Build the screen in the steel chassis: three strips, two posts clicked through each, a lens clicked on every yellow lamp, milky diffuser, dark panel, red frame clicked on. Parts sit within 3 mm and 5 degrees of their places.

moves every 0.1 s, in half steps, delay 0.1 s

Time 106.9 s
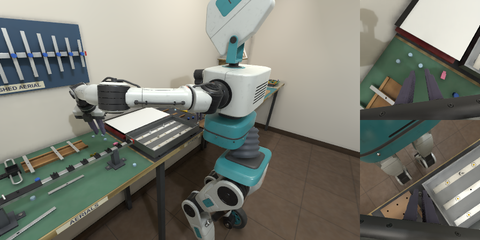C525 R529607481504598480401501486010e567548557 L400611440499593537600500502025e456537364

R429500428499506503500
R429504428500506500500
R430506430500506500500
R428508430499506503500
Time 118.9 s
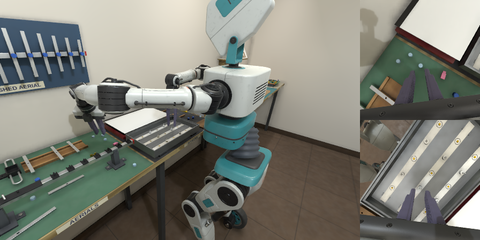C525 R491612475500600500401500516026e538545532 L400611440499593538600500502025e456537364

R502474596
R504484599
R502492602
R500496602
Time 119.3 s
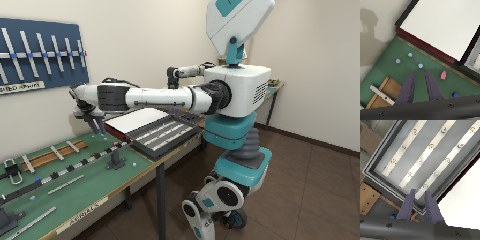C525 R492607498500600499401500516026e551542546 L400611440499593538600500502025e456537364

R500500602e545492536
R502500602
R502498602
R502500600
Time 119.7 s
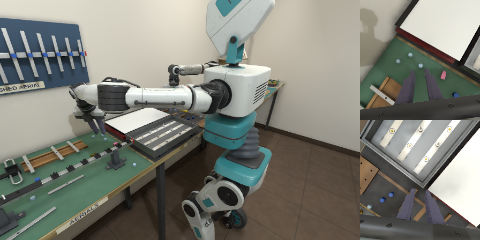C525 R492607518500600499401500516026e558541552 L400611440499593538600500502025e456537364

R500500601
R500500602
R502500602
R502502602
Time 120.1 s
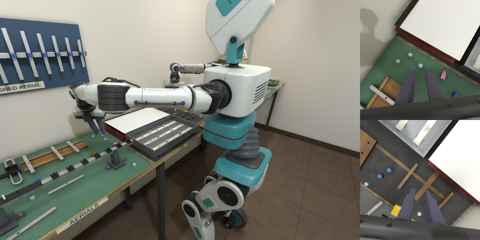C525 R493607544500600499401500516026e567542557 L400611440499593537600500502025e456537364

R500506601
R500512594
R500522569
R501526544
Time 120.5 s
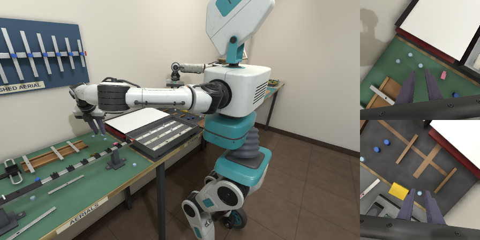C525 R493609562500600499401500516026e568543558 L400611440499593537600500502025e456537364

R500518521
hold
hold
hold
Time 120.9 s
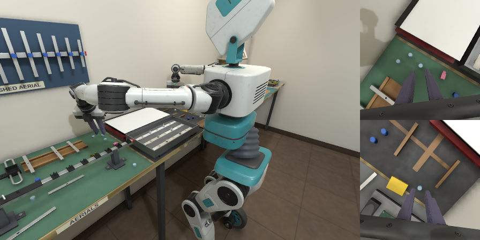C525 R493612566500600500401500516026e568544558 L400611440499593537600500502025e456537364

R500518500
R501538502
R501552502
R499550503
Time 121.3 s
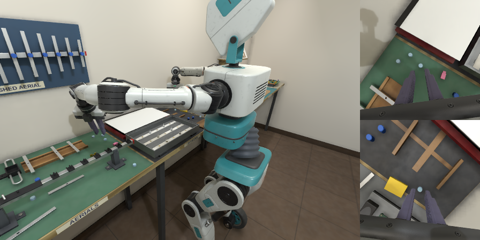C525 R493617566500600500401500516026e568546558 L400611440499593537600500502025e456537364

R500542500
R500530500
R500516500
hold
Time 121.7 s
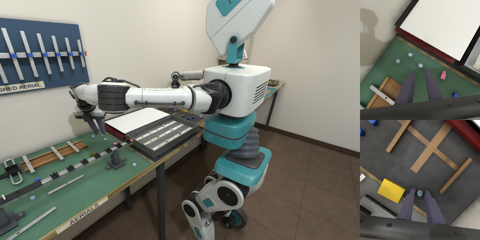C525 R493626566500600500401500516026e568551557 L400611440499593537600500502025e456537364

hold
R500500500500500500474
hold
hold
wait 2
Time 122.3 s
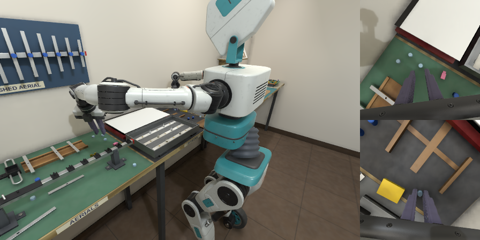C525 R493626566500600500401500516015e568551557 L400611440499593537600500502025e456537364

hold
R499496498
R500476492
R498454480
R497446455
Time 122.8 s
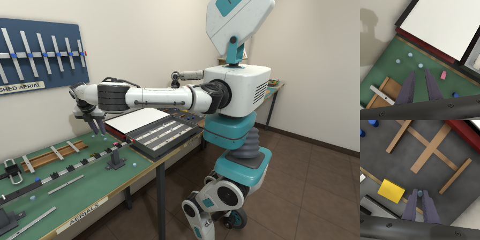C525 R493624565500600500401500516014e568550557 L400611440499593537600500502025e456537364

R497450428
R494458412
R492466406
R493474404
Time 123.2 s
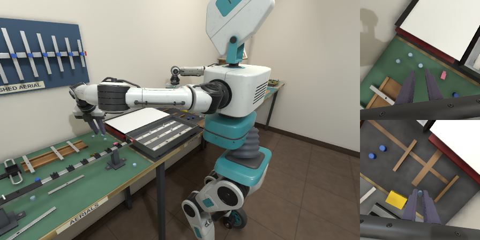C525 R492612549500600501401500516014e566544557 L400611440499593537600500502025e456537364

R493478402
R491480402
R491480402
R493484402e465484475
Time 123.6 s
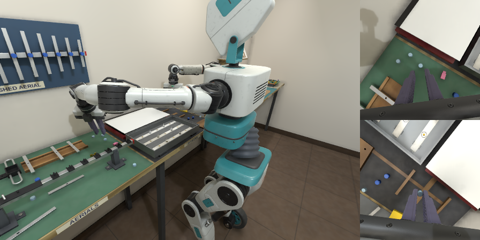C525 R490607530500600500401500516014e561543554 L400611440499593537600500502025e456537364

R493488402
R492498400
R491508402
R494528412
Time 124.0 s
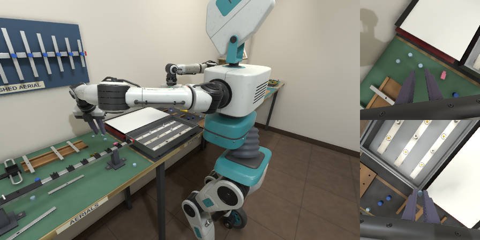C525 R488605505500600500401500516014e550541545 L400611440499593537600500502025e456537364

R495548428
R497556455
R498550480
R498530494
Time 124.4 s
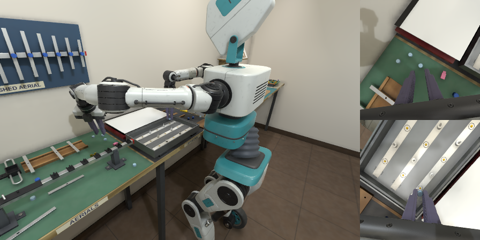C525 R487615492501600500401500516014e545546540 L400611440499593537600500502025e456537364

R500510500
hold
hold
R501506502
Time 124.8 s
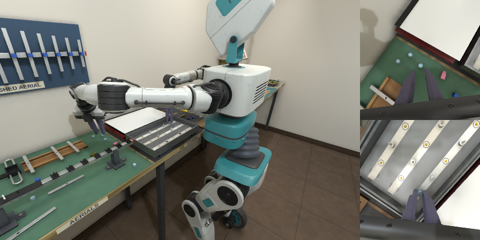C525 R487618492500600500401500516014e545547540 L400611440499593537600500502025e456537364

R501512502
R501516502
R500516500
R500516500
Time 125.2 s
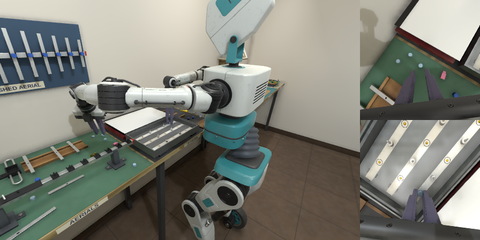C525 R487620492500600500401500516014e545548540 L401611440499593538600500502025e456536364

R500524500
hold
hold
R501514502
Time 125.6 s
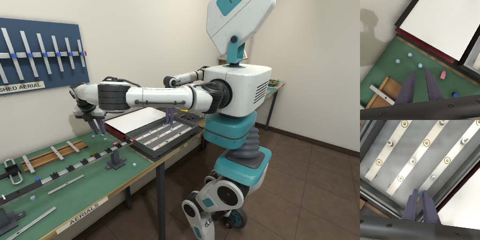C525 R487620492500600500401500516014e545548540 L401611440499593538600501502025e456536364

R501508502
R500502500
R500498500
R500496500
hold
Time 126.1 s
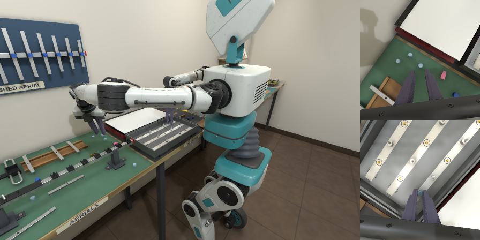C525 R487620492500600500401500516014e545548540 L400611440499593537600500502025e456537364

hold
R500498500501500502512
hold
hold
hold
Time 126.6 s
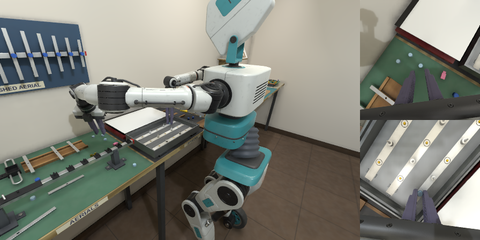C525 R487620492499600500401499516014e545548540 L400611440499593537600500502025e456537364

hold
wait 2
R500500500
R500496500
R501488502
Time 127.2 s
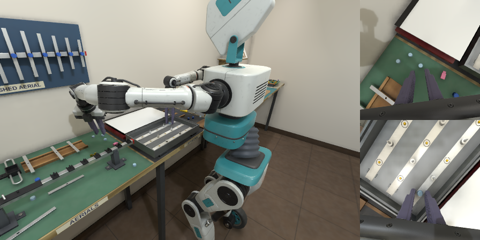C525 R487620492499600500401499516026e545548540 L400611440499593537600500502025e456537364

R506472505
R516456512
R539454532
R559462549
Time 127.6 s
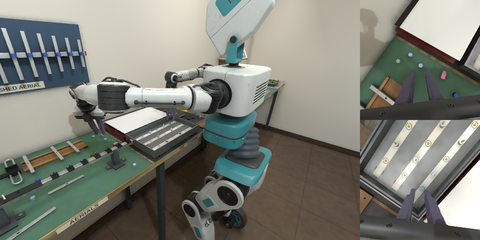C525 R490613494499600500401499516026e546545542 L400611440499593538600500502025e456537364

R572474557
R576484562
R576492562
R578496562
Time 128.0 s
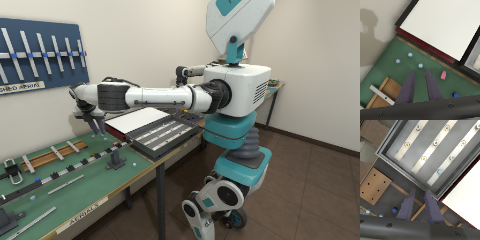C525 R506607507499600500401499516026e562542554 L400611440499593538600500502025e456537364

R578498562
R578500562
R578500562
R576502562
